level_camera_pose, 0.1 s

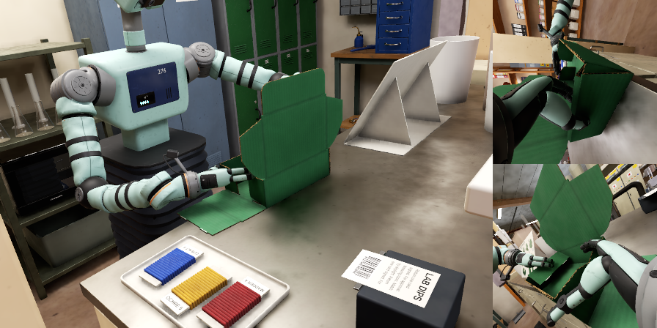R -57 388 886, 57 13 81, 82 -12 -56, 81, tips 13 -27 93, 18 105 94, 6 106 95. L 117 393 990, 35 78 -52, 76 9 64, 41, tips 13 -15 104, 17 -69 105, 3 -68 105. Base. Camera 456, -4 39 92, 100 9 0
R486597471557513581582488444081t500500500i500500500m500500500 L529598497535578448576509564041t500500500i500500500m500500500 B500500500

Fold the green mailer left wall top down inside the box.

R486598472557512581582491444081t500501500m488495502 L531601497537577448576507565019t502477494i500517497m500506499
